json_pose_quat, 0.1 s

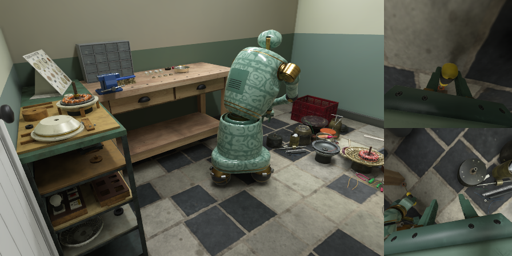R 484 158 321, 16 26 -95, 85 -53 0, 51. L 275 290 83, 0 21 -98, -100 -1 0, 32. Base. Camera -1197 -1228 1237, 48 77 -42, 84 -54 -5
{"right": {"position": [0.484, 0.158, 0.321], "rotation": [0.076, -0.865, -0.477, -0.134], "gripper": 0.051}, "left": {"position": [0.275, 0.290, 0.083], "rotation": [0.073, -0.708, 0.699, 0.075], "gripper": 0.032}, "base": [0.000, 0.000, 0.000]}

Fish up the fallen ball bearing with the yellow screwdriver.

{"left": {"position": [0.275, 0.289, 0.086], "rotation": [0.073, -0.708, 0.698, 0.075], "gripper": 0.023}}
